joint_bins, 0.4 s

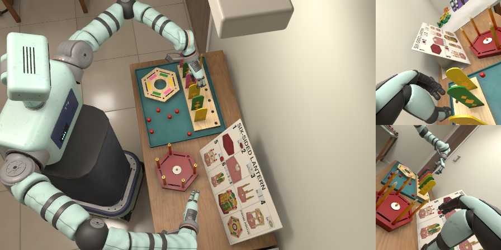R joints 100 47 -127 57 -141 -73 -87, 584 -160 200, -3 32 -95, 7 94 32, 81, tips 13 -10 103, 18 89 104, 3 90 105. L joints 35 80 -26 105 107 -66 10, 492 340 214, 1 -1 -100, -81 59 -1, 23, tips 12 -22 105, 20 -57 106, 5 -57 105. Torso joints 269. Base. Camera 601 -368 1439, -7 38 -92, 97 23 2

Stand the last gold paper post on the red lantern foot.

128 128 128 128 128 128 128 255 128 128 128 128 128 128 128 128 128 97 141 150 85 167 133 66 71 128 128 128 128 128 128 128 128 128 128 128 128 128
